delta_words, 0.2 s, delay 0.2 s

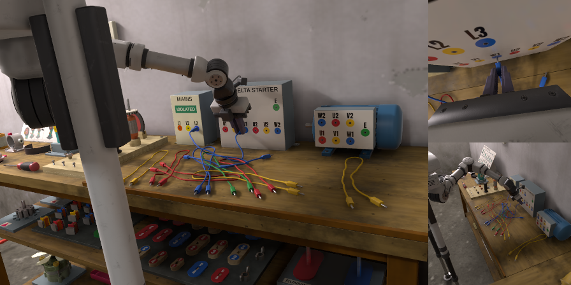R 55 267 1110, 25 87 43, 86 1 -51, 10. Base. Camera 343, -3 26 96, 99 11 0

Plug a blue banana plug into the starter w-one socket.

R right 4 down 1 away 6 close 10 B500500500
